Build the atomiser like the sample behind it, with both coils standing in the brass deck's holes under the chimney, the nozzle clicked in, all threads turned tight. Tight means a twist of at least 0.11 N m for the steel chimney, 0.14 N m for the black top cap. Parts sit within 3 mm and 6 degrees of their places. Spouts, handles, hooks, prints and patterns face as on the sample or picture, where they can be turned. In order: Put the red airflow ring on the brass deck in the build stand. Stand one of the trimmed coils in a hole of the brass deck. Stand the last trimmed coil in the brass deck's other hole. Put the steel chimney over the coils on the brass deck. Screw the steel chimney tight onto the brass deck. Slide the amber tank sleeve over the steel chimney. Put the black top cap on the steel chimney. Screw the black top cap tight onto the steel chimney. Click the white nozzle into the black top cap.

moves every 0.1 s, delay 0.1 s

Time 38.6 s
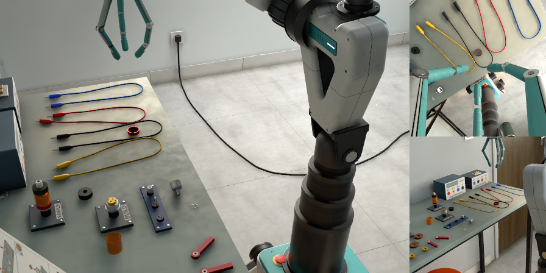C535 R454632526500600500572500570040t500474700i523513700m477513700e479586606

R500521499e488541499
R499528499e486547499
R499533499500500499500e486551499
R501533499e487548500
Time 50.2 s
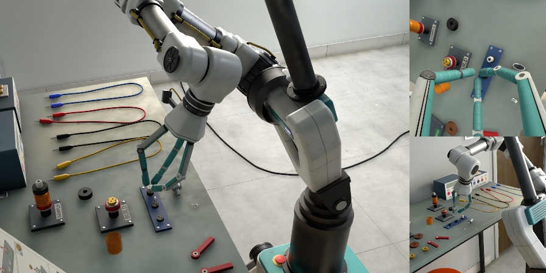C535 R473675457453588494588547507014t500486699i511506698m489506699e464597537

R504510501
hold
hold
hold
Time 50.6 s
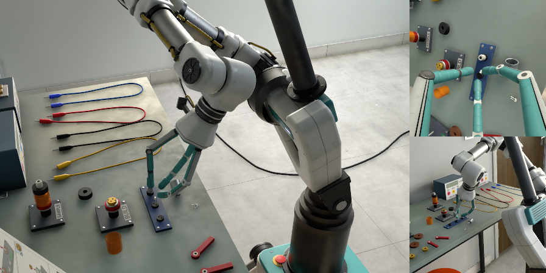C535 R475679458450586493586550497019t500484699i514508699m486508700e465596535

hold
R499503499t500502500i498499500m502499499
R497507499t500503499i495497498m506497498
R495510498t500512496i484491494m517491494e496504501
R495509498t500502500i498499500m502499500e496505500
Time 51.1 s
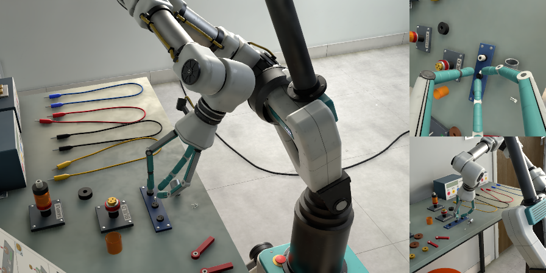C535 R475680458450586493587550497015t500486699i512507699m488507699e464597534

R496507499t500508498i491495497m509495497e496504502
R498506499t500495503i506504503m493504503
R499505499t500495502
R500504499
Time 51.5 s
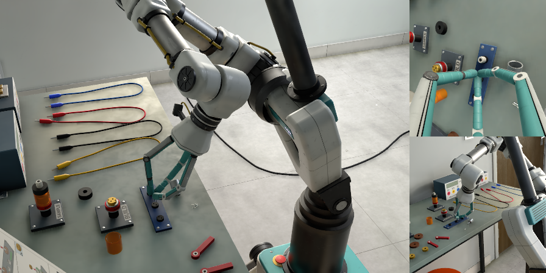C535 R473683457450586493587550497001t500492698i506503697m495503697e464597534

hold
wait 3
Rm499502500
hold
R501500500
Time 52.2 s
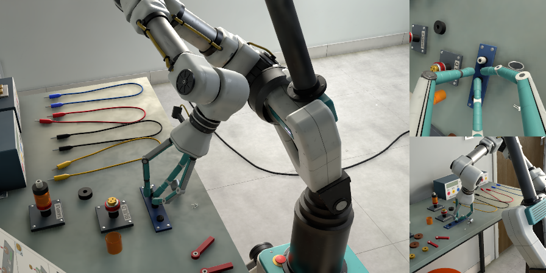C535 R473684457450586493587550497013t500487700i511506700m489506699e463598534

hold
hold
R501495499m499503501
R501490499501499500500
R501484499503496498500
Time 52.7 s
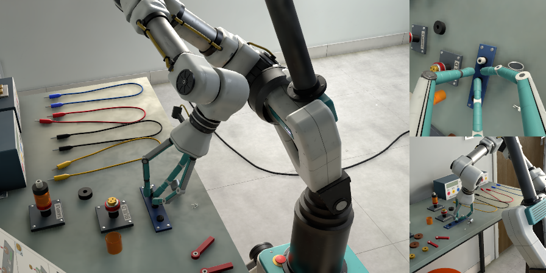C535 R473684457450586493587550497014t500487700i511506700m489506699e463598534

R501482500505492495500t500497500i502502500m498500500
R500485501508486490500t500495500i504503500m496501500
R499489501510481487500t500496500
R498492501511478485500i502501500
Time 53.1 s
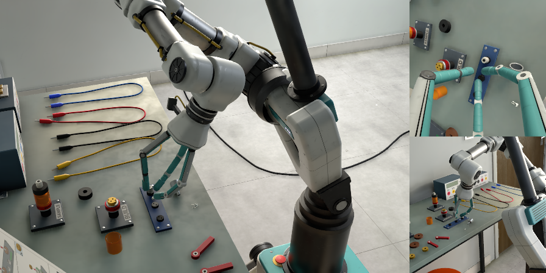C535 R473679457455589494589545506019t500484700i513508700m486509700e462599537

R498494500511476485500
R499495500510476484500
R499495500508475484500
R499496501507475484500
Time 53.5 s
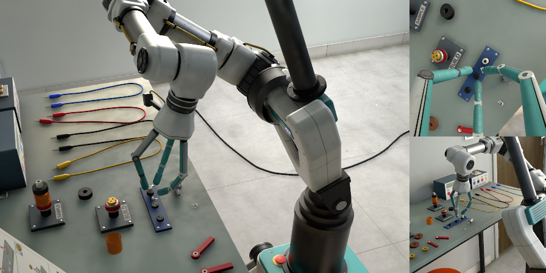C535 R473678458473596496590526536024t500482700i515509700m484510700e456607541

R498495501506475485500
R499496501505478486500
R499497500503481488500
R500498500501488492500
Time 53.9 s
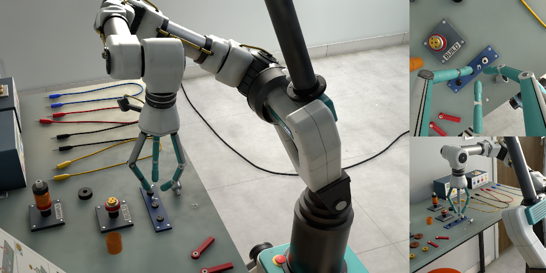C535 R474677459492600499579507561024t500482700i515509700m484510700e451615543

hold
hold
hold
hold
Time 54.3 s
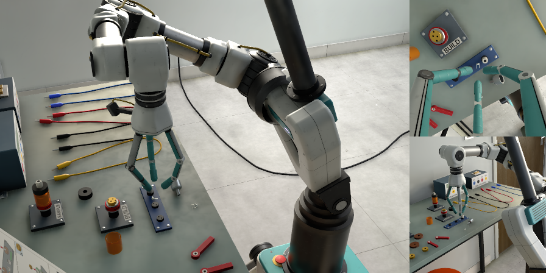C535 R474676459500600499572501569024t500482700i515509700m484510700e449618543

Ri501500500
Rt500489503i510506503m491505503
Rt500463506i532518506m469518506
Rt500445503i553530503m447530503
Rt500444497i554531496m446531496
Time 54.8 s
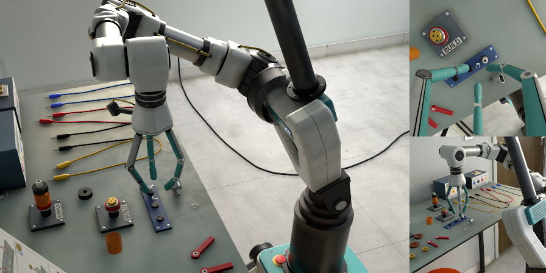C535 R474676459500600499572501569053t500466704i528516704m472516704e449618543

Rt500460494i536521493m464520493
Rm484509495
hold
hold
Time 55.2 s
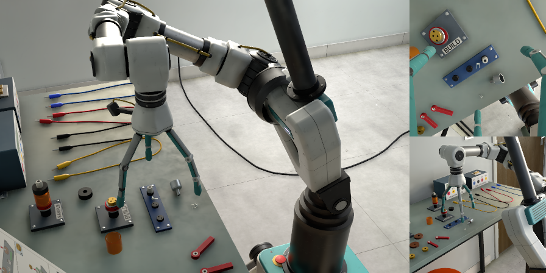C535 R474676459500600499572501569175t500405700i583548700m418547700e449618543

R502496500501500499500t500499500
R502493501501501499500t500502500i497498500m502499500
R501494501501502499500t500508500i492495500m507496500
R501497501501503499500t500511500i489494500m510494500
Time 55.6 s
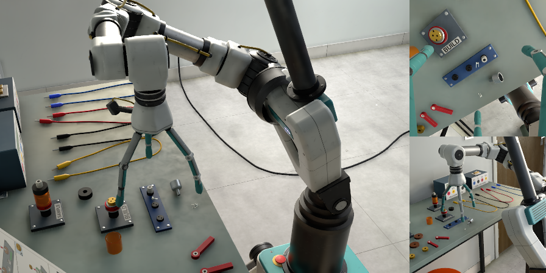C535 R474675459501600500572500569175t500406700i581547699m418547700e450618543

R500501501t500511500i489494500m510495500
R500503501501502499500t500511500i489494500m510495500
R501504502501502499500t500511500i489494500m510495500
R501504502501503499500t500511500i489494500m509494500
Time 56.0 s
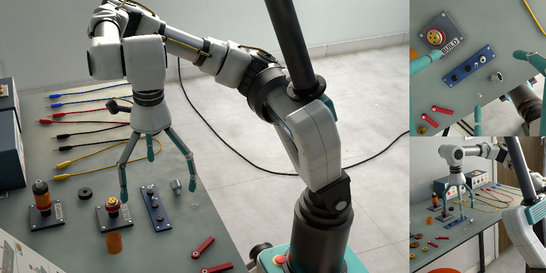C535 R474675460502600501574498567147t500419700i568539699m431540700e449618543

R501504501501503499500t500511500i489494500m509494500e499502503
R501504501501503499500t500511500i489494500m509494500
R501504501501502499500t500511500i489494500m510495500
R502504501501502499500t500511500i489494500m510495500
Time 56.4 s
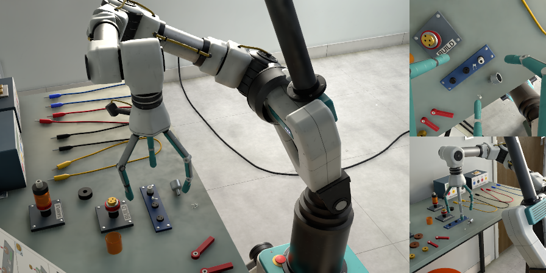C535 R474677461503600502576496564113t500436700i552530699m444532700e449619544

R501505501501502499500t500511500i490494500m510494500
R501504501501503499500t500511500i490494500m510494500
R501504502501503499500t500511500i490494490m510494500
R501504502501502499500t500512491i490494480m510494492
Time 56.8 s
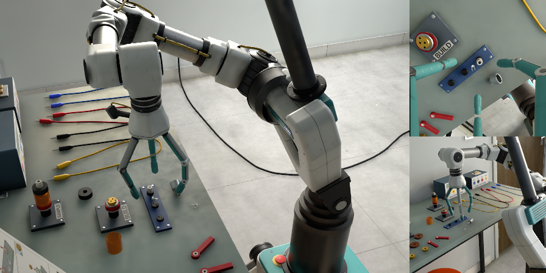C535 R474679461504600503578495562083t500451700i539523699m457525700e449619544

R501505502501502499500t500512481i490494471m510494482
R501505501501502499500t500512470i491495479m510494472
R501505501501502499500t500511478i491495489m509495477
R501504501501502499500t500511488i494496497m509495486
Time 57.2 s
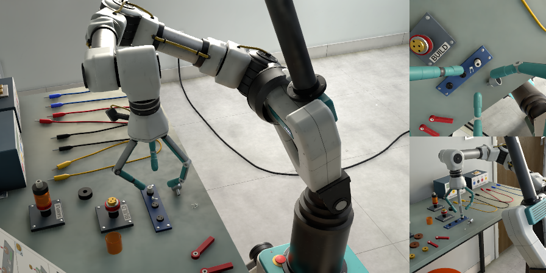C535 R474681462506600504580493560048t500468673i524514669m473516675e448620544

R501504501501502499500t500505498m507496496
R501504501501502499500t500504500i498499500m503498499
R501505501t500502499i498499499m501499499
R501504501t500507497i493496497m506497497
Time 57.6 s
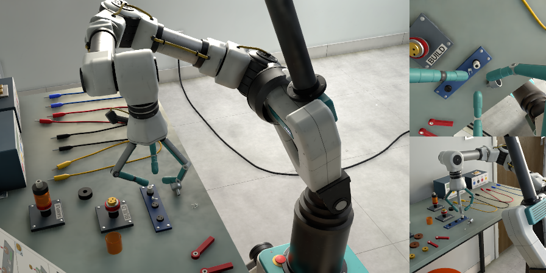C535 R474683463507600505581491558033t500477668i519511667m480511667e448622544

R501504500500501500500t500502499i498499499m503499499
R501503500t500505498i495497498m506497498
R502503500501501500500t500498502i504502502m498501502
R502502500501501500500m497501502
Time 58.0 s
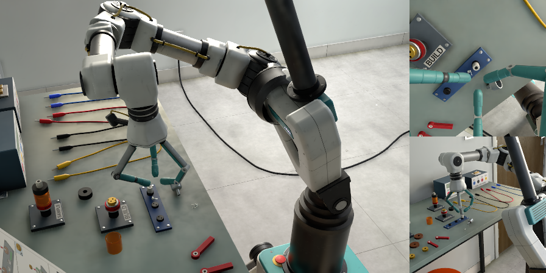C535 R474684463508600505581491557022t500482665i514508665m485509665e448623545

R502502500
R501502500500501500500
R501503500t500499500
hold
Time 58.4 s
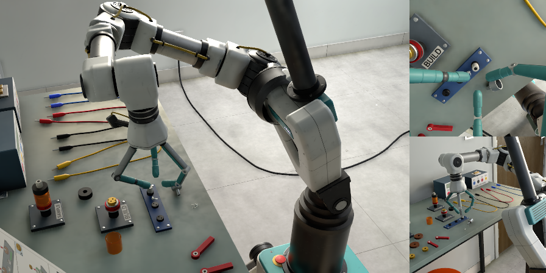C535 R474686463508600505582490556029t500479668i518510667m482510667e447623545

R501502499
R501502499
R501503500
R501503500
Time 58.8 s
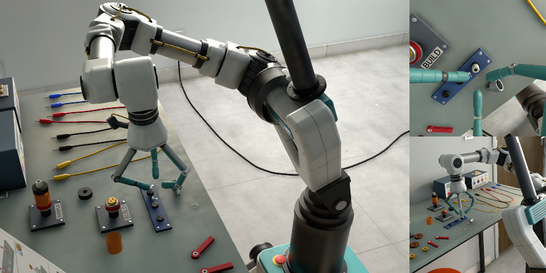C535 R474687463508600505582490556030t500478668i518510667m482510667e447623545

R501502500
R501502499
R501502499
R501502499
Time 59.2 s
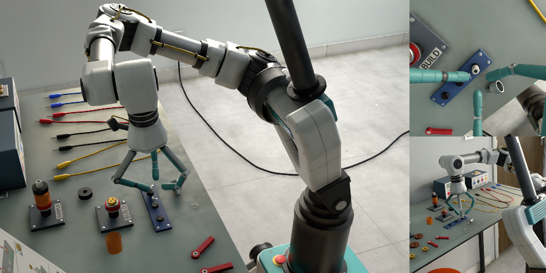C535 R474688463508600505582490556030t500478668i518510667m482510667e447624545

R501502500
R501502500
R501502500
R502502499
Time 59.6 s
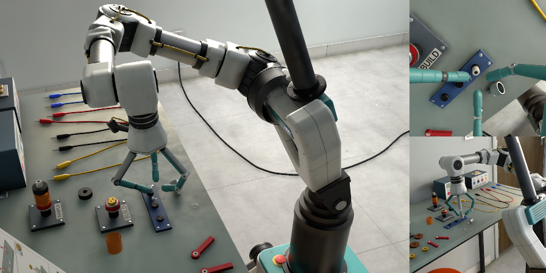C535 R474689463508600505582490556030t500478668i518510667m482510667e447625545

R502501499
hold
hold
R501503500
R501507499
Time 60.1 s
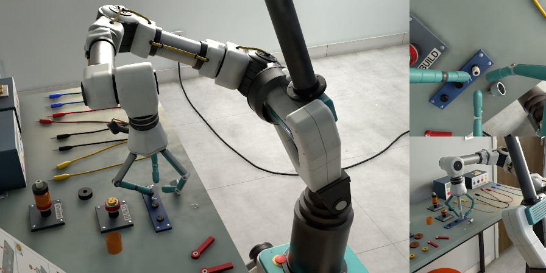C535 R474689463508600505582491556030t500478668i518510667m482510667e447625545

R501510499
R502510499
R502507499
hold
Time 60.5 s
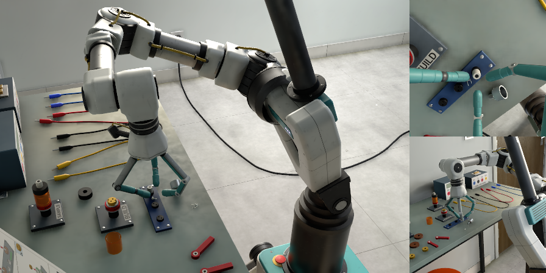C535 R474693463508600505582490556030t500478668i518510667m482510667e446627545

R502501499500501500500
R504500498
R506499498
R507499497
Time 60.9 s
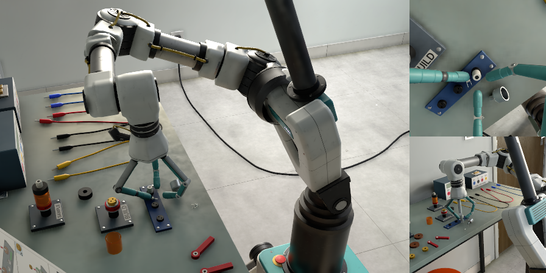C535 R474694463508600505582490556030t500479667i518510667m482510667e446627544

R507499497
R506499497
R506499497
R506499498
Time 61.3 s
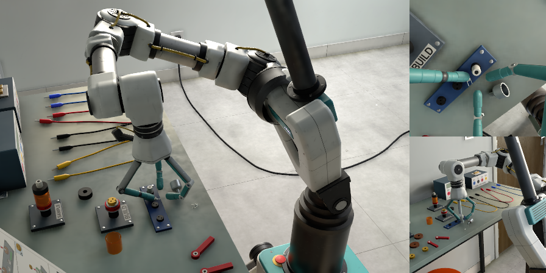C535 R476694462508600505583490556030t500479667i518510667m482510667e446627543

hold
R503498499
R502493499
R502487499
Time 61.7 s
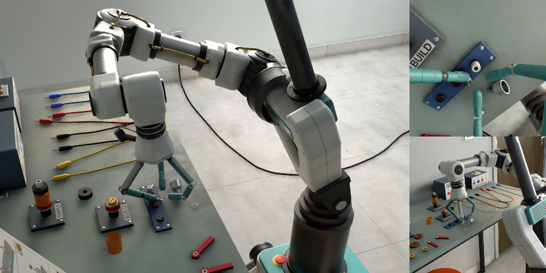C535 R478694462508600505583490556030t500478667i518510667m482510667e446627543

R502483499
R501482500
R501487500
hold
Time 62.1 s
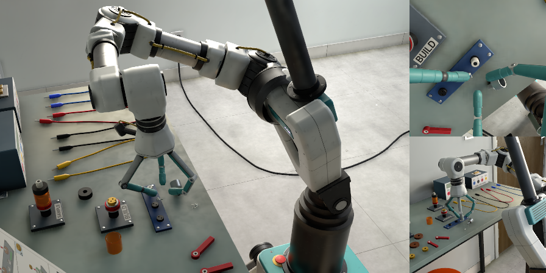C535 R478689462508600505583490556030t500478667i518510667m482510667e447624542

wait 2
R501499499
hold
R501497499500502500500
R501493498500506500500e502495502
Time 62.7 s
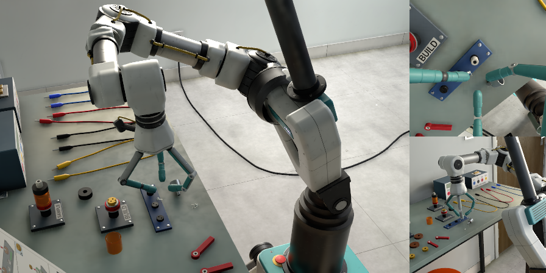C535 R478687462508600505583490556030t500478667i518510667m482510667e447624542

R501491497500514501500
R501492495500525502500
R501495493500535503500
R501497492500540503500
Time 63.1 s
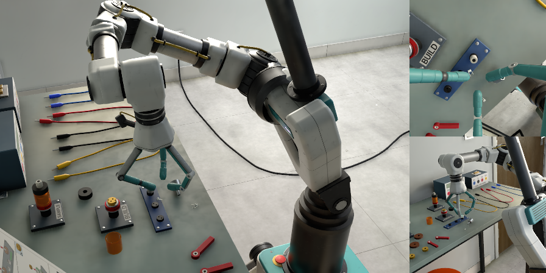C535 R478685461508600504590491543030t500478667i518510667m482510667e448621543

R501498492500542502500
R501499492500542502500
R500499492499542502500e506487504
R500499492499542502500e508484504
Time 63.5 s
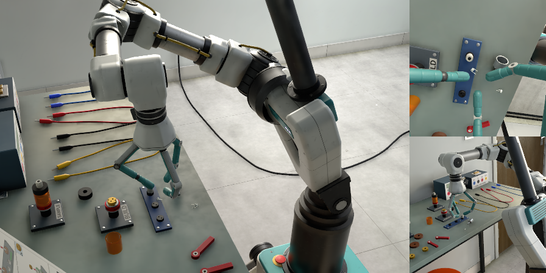C535 R477685458506600501600494497030t500478667i518510667m482510667e450616543

R501498492499542501500
R501498492498542500500
R501499492498542500500
R501499492498542500500
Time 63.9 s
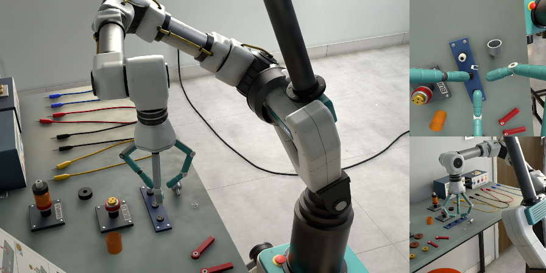C535 R477685455504600497586495450030t500478667i518510667m482510667e453611544

R501499492498543499500
R501499492498543499500
R500500493498540499500
R501502493498535499500e511484500
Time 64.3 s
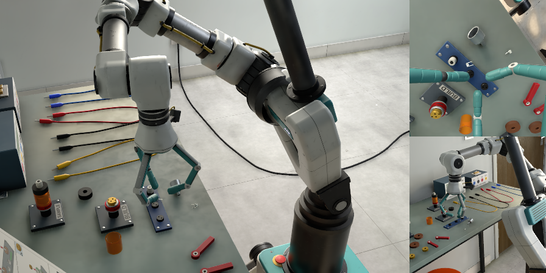C535 R477685452502600493551493414030t500478667i518510667m482510667e456606544

R502504494498531498500e530461499
R501508495498524499500e540452497
R500511497498517499500e535461496
R499512498e519481496
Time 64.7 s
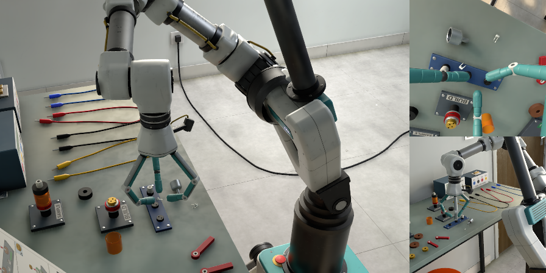C535 R477686450501600491518491402030t500478667i518510667m482510667e465594544

hold
R501503499500501500500
R502499500
hold
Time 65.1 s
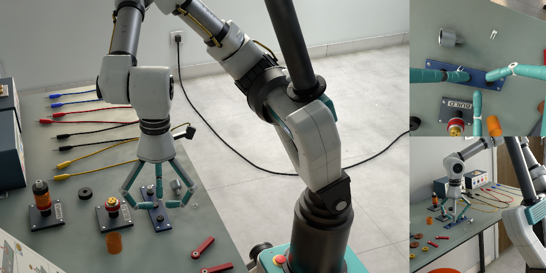C535 R476690450501599489507489401030t500478667i518510667m482510667e471589542

hold
R501503499
R502506499
R502510499
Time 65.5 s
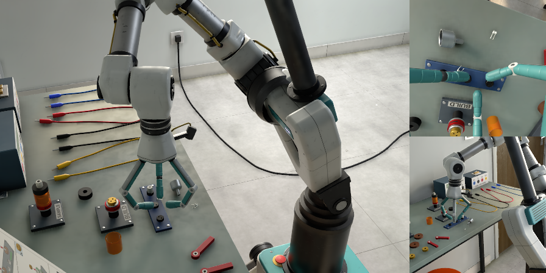C535 R476690450501599490507490401030t500478667i518510667m482510667e471589542

R502510499e498502496
hold
hold
R501500500
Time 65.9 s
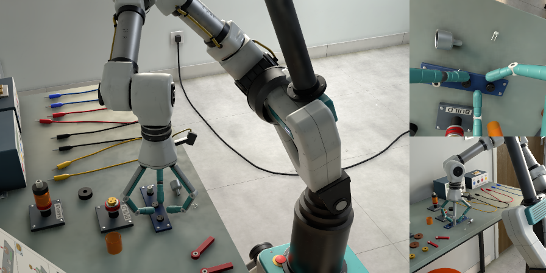C535 R477693450501599490507490401030t500478667i518510667m482510667e471589541

R502500501
R502499502
R503499503
R502499503
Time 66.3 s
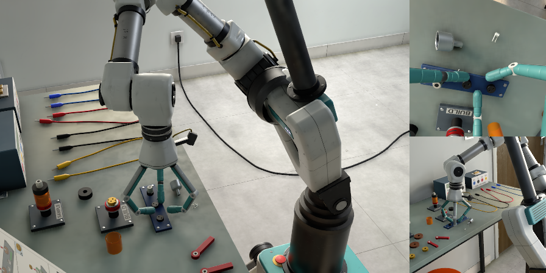C535 R477693450501599490507490401030t500478667i518510667m482510667e471589541

R502499503
hold
R502498501
R502493500
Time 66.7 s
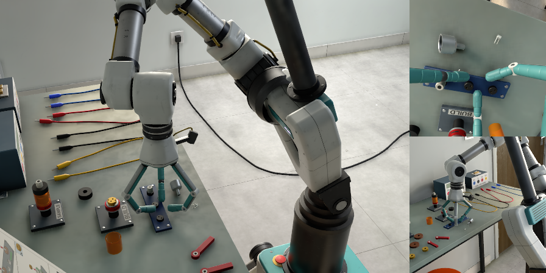C535 R477693451501599489507489401030t500478667i518510667m482510667e471589542

R502487500
R501482499
R501482499
R501487499
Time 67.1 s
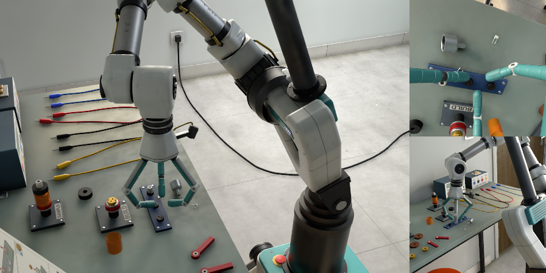C535 R477689451501599489507489401030t500478667i518510667m482510667e472588543

hold
hold
hold
R501494500500499500500
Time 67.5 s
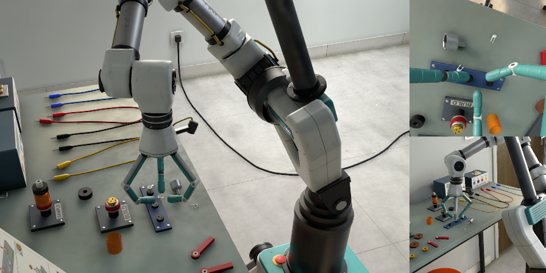C535 R477687451501599490507490401030t500478667i518510667m482510667e472587544

R501489500500497501500
R500486502500489502500
R500487503501481502500t500503500i498499500m502499500
R499492504502472503500t500503499i497498499m503498499
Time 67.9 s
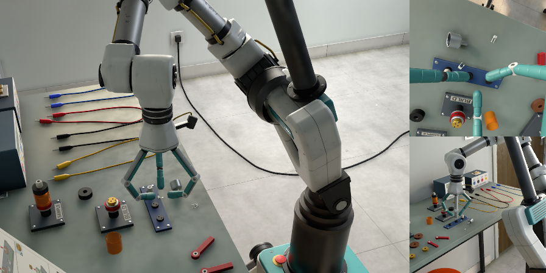C535 R477684452500599489511490401030t500478667i518510667m482510667e473587545

R498497505502467503500t500510495i489494494m511494494e481519502
R498501506503464503500t500502499i498499499m502499499e473528502
R498502506503463503500t500507497i492496497m508496497e472530503
R497502506503463503500t500496503i505503504m495503504
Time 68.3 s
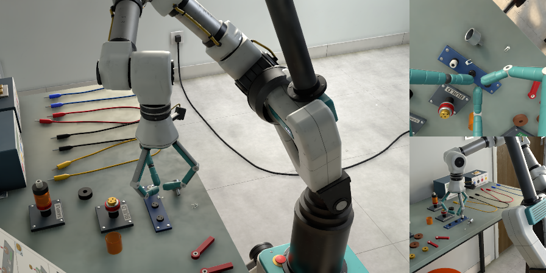C535 R476683454501600492551493414015t500485665i512507664m488507664e467592546

R498502506502463503500
R499501506502463503500
R498502506503462502500
R498502506503462502500
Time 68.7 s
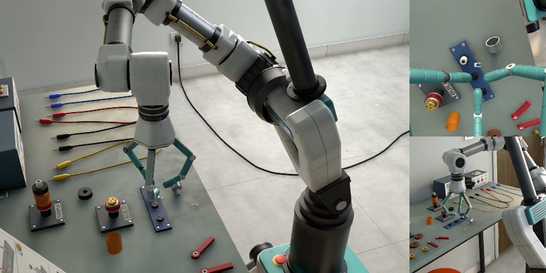C535 R475684456500600495583497444023t500482667i515509667m484509668e461599547

R498503506503462501500
R498503506503463501500e490514501
R498504506503464501500
R499507504502471501500
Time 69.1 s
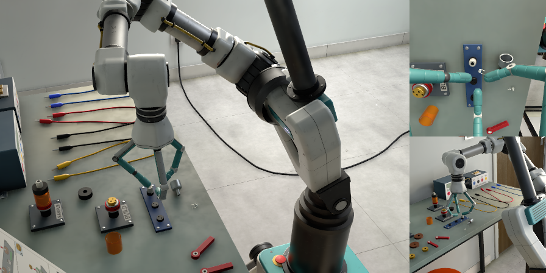C535 R474685459500600498599499485023t500482667i515509667m484509668e457604547

R500509503501479501500
R500507501501488500500
hold
hold
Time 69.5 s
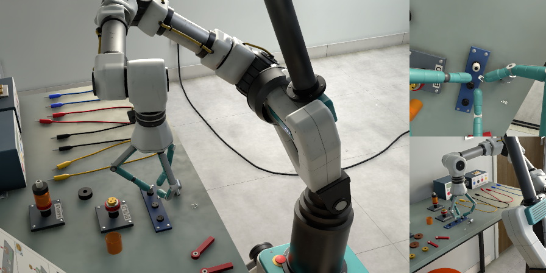C535 R473688460500600500600500509023t500482667i515509667m484509668e455608547

hold
hold
R502504500t500501500
R502508500500501501500t500501499i498499499m502499499
R501511500t500502500i498499500m502499500
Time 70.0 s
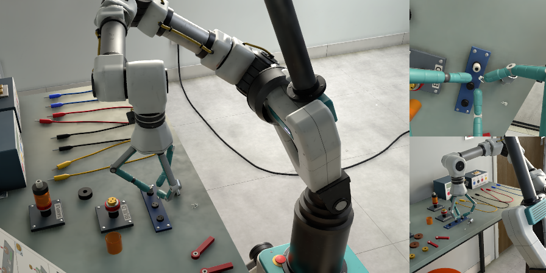C535 R473689460500600500600500510023t500483667i515509667m484509668e455608547

R501510499t500501500i499499499m501499499
R501508499t500501500i499499499m501499499
R501507499t500499500i500500501m500500501
R501505500t500501500i499499500m502499500
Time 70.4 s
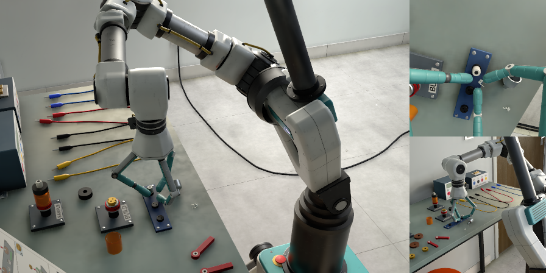C535 R473693460499600500600501509019t500484667i514508666m486508666e454609546

R502504500
Ri498499500m502499500
Rt500501500i498499500m502499500
R501500499
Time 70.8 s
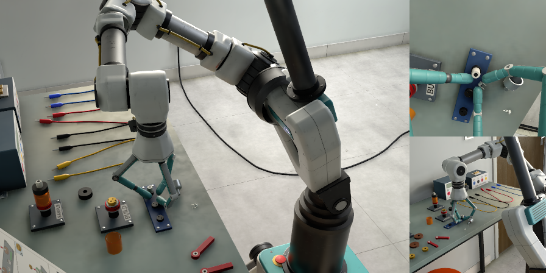C535 R473694460499600500600501509016t500485667i513507667m488507667e454610546

Rt500504501i497498501m503498501
Rt500504501i496498501m504498501
Rt500504500i496498500m504498500
Rt500505500i495497500m505497500
Rt500505500i499500499m501500499
